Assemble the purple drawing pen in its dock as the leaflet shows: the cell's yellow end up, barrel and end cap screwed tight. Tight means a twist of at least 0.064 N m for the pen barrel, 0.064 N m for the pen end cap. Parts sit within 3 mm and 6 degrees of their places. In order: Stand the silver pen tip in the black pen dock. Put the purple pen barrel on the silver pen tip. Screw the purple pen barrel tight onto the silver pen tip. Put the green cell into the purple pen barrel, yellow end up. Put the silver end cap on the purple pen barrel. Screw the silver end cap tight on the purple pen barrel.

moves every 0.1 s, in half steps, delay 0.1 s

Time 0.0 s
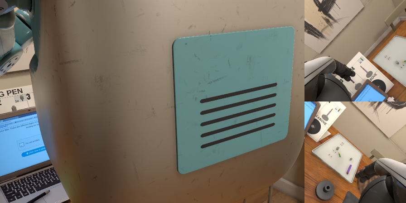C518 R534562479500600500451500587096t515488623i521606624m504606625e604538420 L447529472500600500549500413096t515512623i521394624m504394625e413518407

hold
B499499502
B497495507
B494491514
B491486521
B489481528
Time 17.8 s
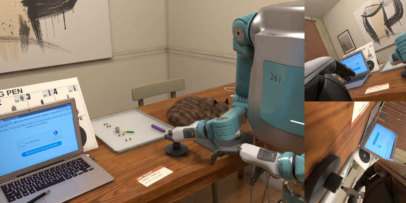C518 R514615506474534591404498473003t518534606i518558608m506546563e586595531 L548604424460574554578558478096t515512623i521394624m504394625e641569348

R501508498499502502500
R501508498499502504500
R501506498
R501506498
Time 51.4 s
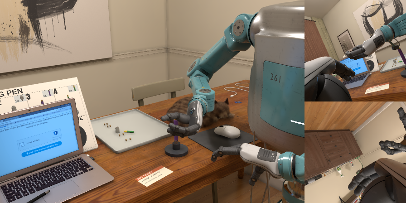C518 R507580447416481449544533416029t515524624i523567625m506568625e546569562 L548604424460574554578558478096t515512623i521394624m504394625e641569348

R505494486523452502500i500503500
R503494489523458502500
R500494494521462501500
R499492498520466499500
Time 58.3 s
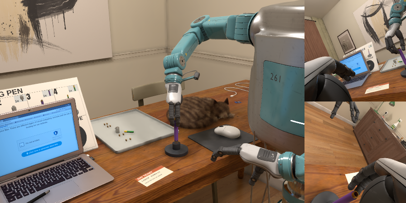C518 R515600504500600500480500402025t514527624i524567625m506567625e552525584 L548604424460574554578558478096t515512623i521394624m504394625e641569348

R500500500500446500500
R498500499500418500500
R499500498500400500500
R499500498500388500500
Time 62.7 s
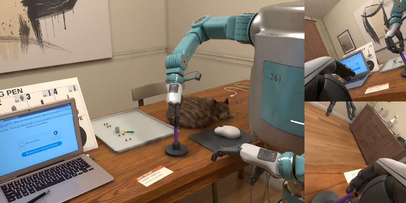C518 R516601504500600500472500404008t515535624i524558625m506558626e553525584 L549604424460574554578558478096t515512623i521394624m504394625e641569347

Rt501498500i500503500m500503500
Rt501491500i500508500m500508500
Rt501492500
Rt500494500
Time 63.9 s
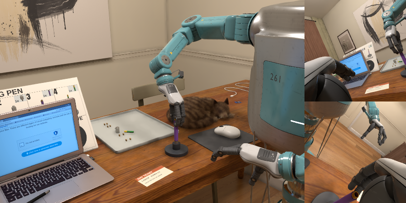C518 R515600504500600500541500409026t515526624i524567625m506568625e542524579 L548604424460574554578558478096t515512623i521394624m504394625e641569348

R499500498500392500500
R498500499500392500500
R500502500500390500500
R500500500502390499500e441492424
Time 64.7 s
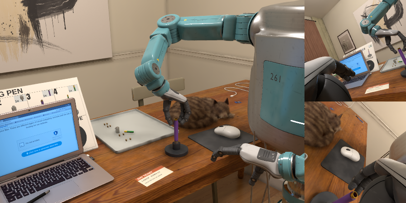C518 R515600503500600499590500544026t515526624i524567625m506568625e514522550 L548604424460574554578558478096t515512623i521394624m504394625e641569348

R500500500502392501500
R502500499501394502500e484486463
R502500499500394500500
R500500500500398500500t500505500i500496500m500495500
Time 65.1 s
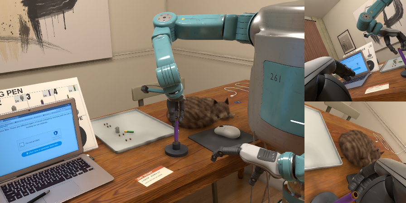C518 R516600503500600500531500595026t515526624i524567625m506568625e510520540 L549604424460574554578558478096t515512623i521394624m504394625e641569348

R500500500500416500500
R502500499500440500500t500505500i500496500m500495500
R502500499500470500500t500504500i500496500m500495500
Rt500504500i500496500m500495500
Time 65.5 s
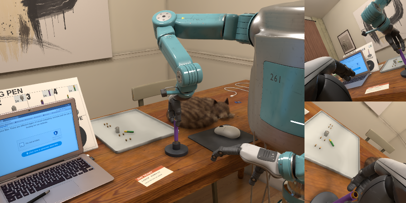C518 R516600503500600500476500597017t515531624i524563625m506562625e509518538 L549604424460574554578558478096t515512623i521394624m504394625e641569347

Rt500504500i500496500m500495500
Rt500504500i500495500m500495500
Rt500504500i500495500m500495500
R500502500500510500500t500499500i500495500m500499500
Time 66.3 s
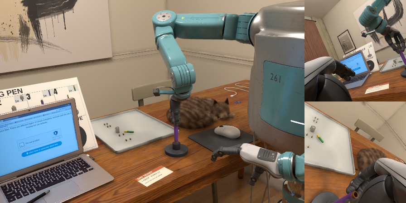C518 R516601503500600500508500600006t515536624i524558625m506556625e509518538 L548604424460574554578558478096t515512623i521394624m504394625e641569347

R500500500500606500500i499494498
R500500500500608500500t502512496i499493497m500493497e513506536
R498500501500608500500
R498500501500608500500
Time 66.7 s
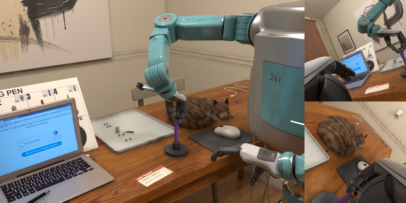C518 R515600503500600500576500564005t515537624i524558625m506556625e511521543 L549604424460574554578558478096t515512623i521394624m504394625e641569347

R501500502498608501500
R501500502498608501500e543502569
R499500502500608500500
R499502502500608500500
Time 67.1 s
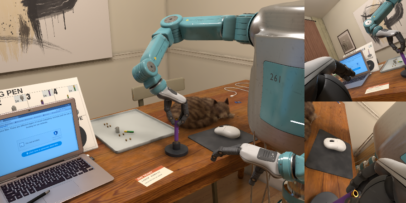C518 R515600503500600500599500490005t516537624i524558625m507556625e518522556 L548604424460574554578558478096t515512623i521394624m504394625e641569347

R501502502500606500500
R502500501500606500500
R502500501501608502500
R502502501499606502500
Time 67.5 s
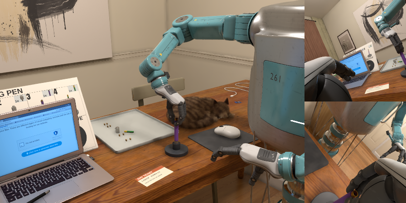C518 R515601503500600501562500422005t516537624i524558625m507556625e531524571 L548604424460574554578558478096t515512623i521394624m504394625e641569348

R502502501499600502500
R502502501500594500500t501509497i499495499m499495498
R504500501500582500500t500503499i500498499m500498499e561504527
R504500499499566502500t500499500i500501500m500501500
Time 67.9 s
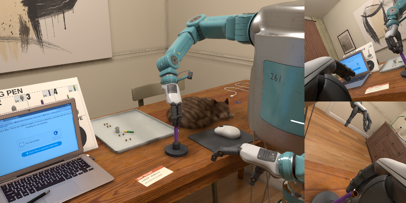C518 R515601504501600501494501400005t516537624i524558625m506556625e548524582 L549604424460574554578558478096t515512623i521394624m504394625e641569348

R501500498499538502500t500499500m500502500
Rt500499500i500502500m500502500
Rt500498500i500503500m500502500
Rt500494500i500507500m500507500
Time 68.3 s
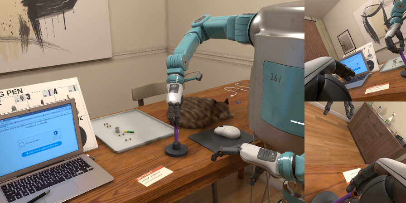C518 R515601504500600500471500404010t515534624i525560625m506558625e553525585 L548604424460574554578558478096t515512623i521394624m504394625e641569347

Rt500492500i499508500m500509500
Ri499505500
hold
R500500500500496500500m500501500
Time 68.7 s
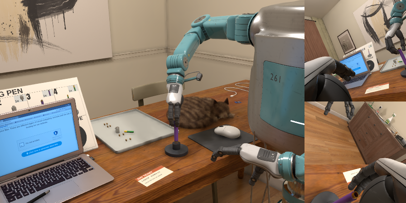C518 R516601504500600500471500404025t515527624i524567625m507567625e553525585 L548604424460574554578558478096t515512623i521394624m504394625e641569347

R500500500500474500500
R500500500500448500500
R498500501500424500500
R498500499499408498500
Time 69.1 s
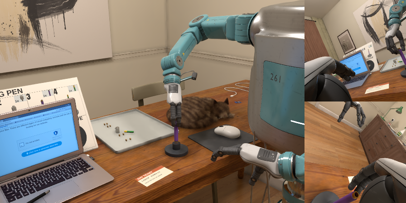C518 R516601504500600500497500400026t515526624i524567625m507567625e550525583 L549604424460574554578558478096t515512623i521394624m504394625e641569347

R497498497500398500500
R499498498500392500500e413490442
R499500498500390500500
R498498499500392500500
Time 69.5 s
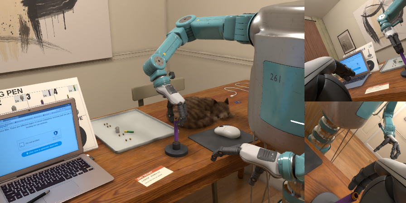C518 R515600503500600500566500425026t515526624i524567625m507567625e535524574 L548604424460574554578558478096t515512623i521394624m504394625e641569348

R500502500502392499500
R500500500502390499500
R500500500502390501500
R499502498501392502500e455492429
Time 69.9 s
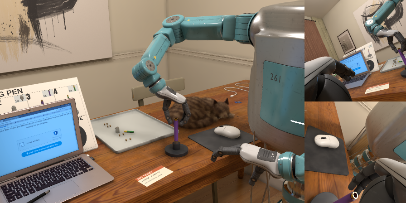C518 R515600503501600499600499495026t515526624i524567625m507567625e520523559 L548604424460574554578558478096t515512623i521394624m504394625e641569348

R500502500501392502500
R500500500502392501500
R500500500502392499500
R501500498502392499500e481488458
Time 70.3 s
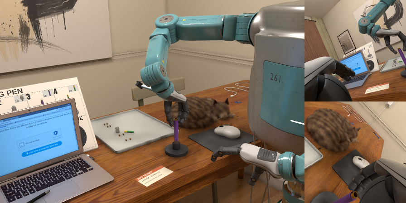C518 R515601503500600500573500568026t515526624i524567625m507567625e512521546 L548604424460574554578558478096t515512623i521394624m504394625e641569348

R501500498500392500500
R500500500500394500500t500502500m500498500
R500500500500406500500t500505500i500496500m500495500e496486485
R502500499500426500500m500495500
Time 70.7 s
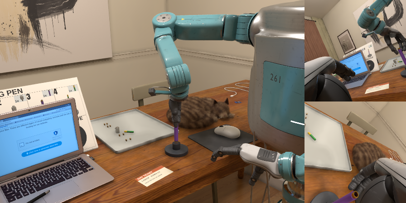C518 R515601503500600500503500600025t515527624i524567625m507567625e509520538 L548604424460574554578558478096t515512623i521394624m504394625e641569347

R502500499500456500500t500504500m500495500
R500500500500482500500t500504500i500496500m500495500
Rt500504500i500496500m500495500
Rt500504500m500495500
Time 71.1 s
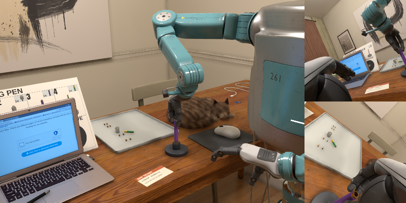C518 R516601503500600500475500597014t515532624i524562625m507560626e509518537 L548604424460574554578558478096t515512623i521394624m504394625e641569348

Rt500504500i500496500m500494500
R500500500500504500500t500499500i500496500m500499499
R500502500500522500500i500496500m500500499
R500502500500548500500
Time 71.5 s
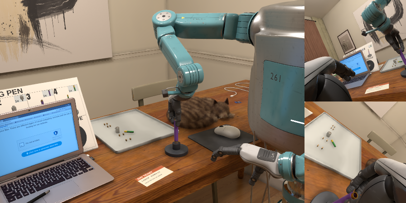C518 R516600503500600500478500597009t515533625i524558625m507557626e509518537 L549604424460574554578558478096t515512623i521394624m504394625e641569348

R500500500500576500500t500508498i500500499m500496499
R501500502500596500500t501514496i499498499m499493498
R498502501500606500500t502518495i499496498m499491497e508508521
R498502501500608500500t502515495
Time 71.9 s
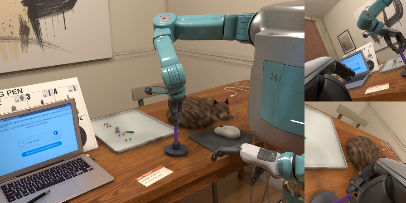C518 R516601503500600500536500593006t515536624i524558625m506557626e510520539 L548604424460574554578558478096t515512623i521394624m504394625e641569348

R498500501500608500500t502513496i499494498
R501500502500608500500m500491496
R501500502500608500500
R499500502500608500500e535500561
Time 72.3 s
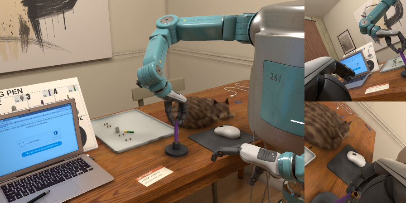C518 R516601503500600500592500539005t515536624i524558625m507556626e513522547 L548604424460574554578558478096t515512623i521394624m504394625e641569348

R499500502500608500500
R500500500501608502500
R502502501499606502500
R501502502498606501500
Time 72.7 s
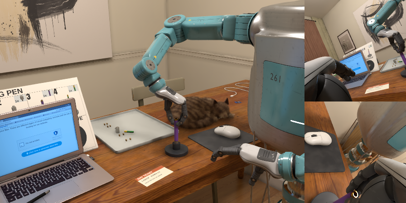C518 R515601503500600501592500461005t515536624i524558625m507556626e522523561 L548604424460574554578558478096t515512623i521394624m504394625e641569348

R501502502500608500500
R502502501500608500500
R502502501499602502500
R502502501501598502500
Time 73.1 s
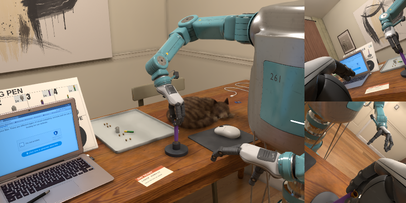C518 R515601503500600501536500407005t515536624i524557625m507556625e538524576 L548604424460574554578558478096t515512623i521394624m504394625e641569348

R504502501500588500500t501507498i499497499m499496498
R504502501498574501500t499500500i500499500m500499500e554502523
R504500499499552502500t500499500i500501500m500501500
R501500498501526502500t500499500i500502500m500502500
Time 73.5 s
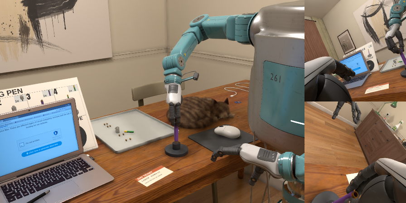C518 R515601504500600500477500403007t515535625i524558625m507556626e551524584 L549604424460574554578558478096t515512623i521394624m504394625e641569348

R501502498500506500500t501499500i500503500m500502500
Rt501498500i500504500m500503500
R500500500t501491499i500509500m500511499
Ri500507500m500509499
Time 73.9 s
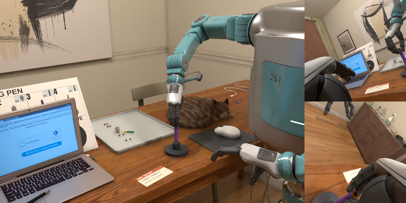C518 R516601503500600500471500404013t515533625i524561625m507560626e553525584 L548604424460574554578558478096t515512623i521394624m504394625e641569347

Rt500495500
hold
R500500500500486500500
R500500500500460500500
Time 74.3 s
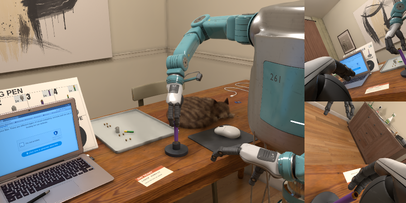C518 R516601503500600500472500404026t516526624i524567625m507568625e553525584 L548604424460574554578558478096t515512623i521394624m504394625e641569347

R500500500502434499500
R500498500500416500500
R498498499500404500500
R498500499500396500500e416494449
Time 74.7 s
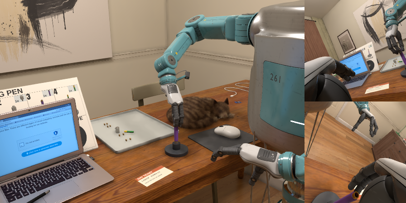C518 R516601504500600500522500403026t516526624i524567625m507568625e546524581 L548604424460574554578558478096t515512623i521394624m504394625e641569347

R499500498499392498500
R498498499500390500500
R499502498500390500500
R499502498502390499500e430496421
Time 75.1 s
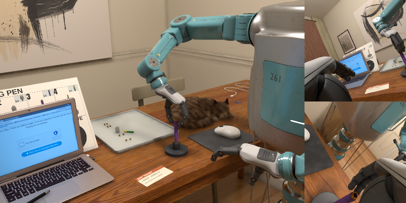C518 R515600503500600499585500448026t516526624i524567625m507568625e529523569 L548604424460574554578558478096t515512623i521394624m504394625e641569348

R499500498502390501500
R500500500501392502500
R500502500500392500500e460494434
R500500500502392499500
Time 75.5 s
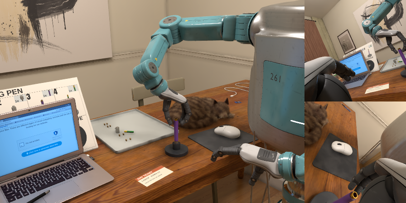C518 R515601503500600499597500525026t516526624i524567625m507568625e517523554 L548604424460574554578558478096t515512623i521394624m504394625e641569348

R499500498502392501500
R501500498501392502500e479490450
R502500499500392500500
R500500500500392500500
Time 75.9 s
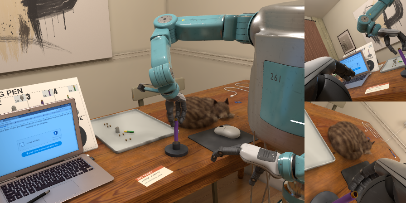C518 R516601503500600500549500587026t516526624i524567625m507568625e511521542 L548604424460574554578558478096t515512623i521394624m504394625e641569348

R500500500500398500500t499505500i500496500m500496500e493488481
R502500499500416500500
R502500499500440500500t500505500i500496500m500496500
R500502500500470500500t500505500i500496500m500496500
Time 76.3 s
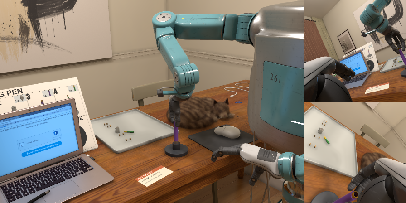C518 R516601503500600500483500599019t515530624i524564625m507565625e509519538 L549604424460574554578558478096t515512623i521394624m504394625e641569347

Rt500504500i500496500m500496500
R500500500t500504500i500496500m500496500
Rt500504500i500496500m500496500
Rt500505500i500496500m500496500
